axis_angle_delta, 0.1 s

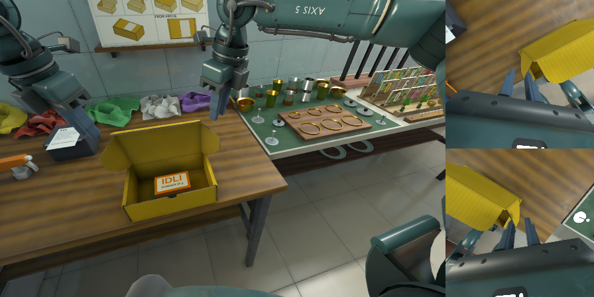R 493 -147 217, 12 15 -98, 64 -76 -4, 22. L 506 130 218, 12 -15 -98, -69 -72 3, 22. Base. Camera 110 -28 439, 72 -25 -64, -33 -95 0

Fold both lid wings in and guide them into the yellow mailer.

right position: -1.9 0.2 -1.4; rotation: -0.05 -1.00 -0.03 7.9; gripper: 2.0
left position: -1.9 -0.1 -1.4; rotation: -0.07 -0.98 0.16 8.0; gripper: 2.0
